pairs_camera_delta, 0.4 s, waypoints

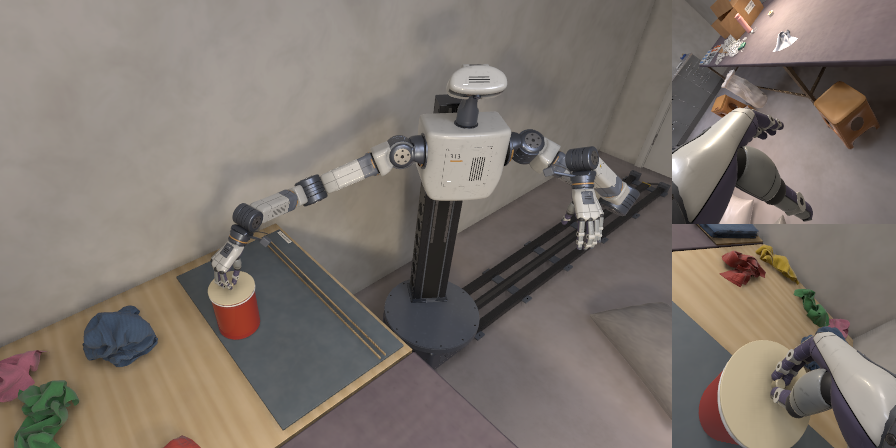R -331 186 1469, -2 80 61, -67 44 -60, 6, tips 15 35 124, 24 55 126, 7 57 125, -10 43 56, -22 42 51. L 716 28 1411, 2 78 62, -4 -62 78, 96, tips 15 12 123, 21 -106 124, 4 -106 125, -13 -107 122, -28 -104 102. Base. Camera 1253, -2 -78 -62

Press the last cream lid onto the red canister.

R: position x=+0 y=+3 z=+3 rotation rx=-0.1 ry=+0.0 rz=+0.0 grip=-6 thumb thumb_x=+4 thumb_y=+28 thumb_z=-12 index index_x=-4 index_y=-16 index_z=-7 middle middle_x=-2 middle_y=-14 middle_z=-8 ring ring_x=+0 ring_y=+0 ring_z=+0 little little_x=+0 little_y=+0 little_z=+0 | L: position x=+0 y=+0 z=+0 | base forward=+0 left=+0 turn_left=+0.0
